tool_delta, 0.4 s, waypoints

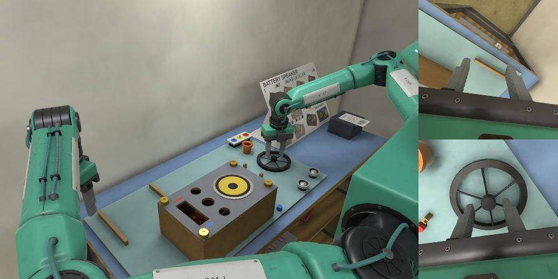R 254 664 1006, 0 100 0, 98 0 20, 44. L -295 493 531, 0 100 0, -92 0 39, 56. Base. Camera 716, 0 51 86, 100 0 0

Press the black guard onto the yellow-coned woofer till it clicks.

R500500517 L500500500500500500500 B500500500
